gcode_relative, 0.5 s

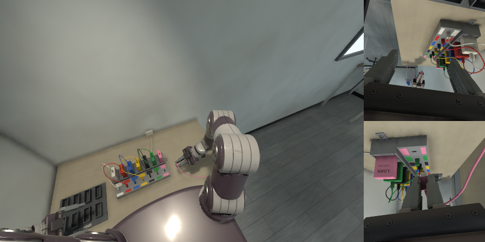R 331 -144 143, 8 76 -65, -99 -2 -14, 15. L 246 342 192, 16 -66 -73, 99 8 13, 94. Base. Camera 13 -30 912, 61 -26 -75, -39 -92 0

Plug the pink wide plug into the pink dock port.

T1 G91 G1 X29.4 Y59.3 Z-60.4 A-3.7 B6.9 C-0.6 S0.3
T2 G91 G1 X0.5 Y0.7 Z-0.4
